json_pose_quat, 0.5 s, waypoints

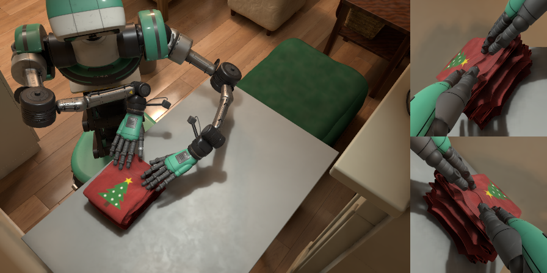R 427 64 819, 21 -11 -97, 86 -45 24, 30, tips 56 104 74, 27 144 97, 4 154 102, -18 145 97, -40 123 85. L 552 163 820, 6 -24 -97, -22 94 -25, 28, tips 56 -104 74, 27 -144 96, 4 -150 106, -18 -145 98, -40 -122 85. Base. Camera 1149 71 1952, -53 18 -83, 25 97 5
{"right": {"position": [0.427, 0.064, 0.819], "rotation": [0.104, 0.849, 0.514, 0.064], "gripper": 0.030, "thumb": [0.056, 0.104, 0.074], "index": [0.027, 0.144, 0.097], "middle": [0.004, 0.154, 0.102], "ring": [-0.018, 0.145, 0.097], "little": [-0.040, 0.123, 0.085]}, "left": {"position": [0.552, 0.163, 0.820], "rotation": [0.016, -0.113, 0.986, -0.125], "gripper": 0.028, "thumb": [0.056, -0.104, 0.074], "index": [0.027, -0.144, 0.096], "middle": [0.004, -0.150, 0.106], "ring": [-0.018, -0.145, 0.098], "little": [-0.040, -0.122, 0.085]}, "base": [0.000, 0.000, 0.000]}

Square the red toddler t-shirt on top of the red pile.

{"right": {"position": [0.424, 0.069, 0.819], "rotation": [0.103, 0.849, 0.514, 0.064], "ring": [-0.018, 0.145, 0.098]}, "left": {"position": [0.549, 0.168, 0.819], "rotation": [0.015, -0.113, 0.986, -0.123], "gripper": 0.031, "middle": [0.004, -0.155, 0.098], "little": [-0.039, -0.122, 0.086]}}
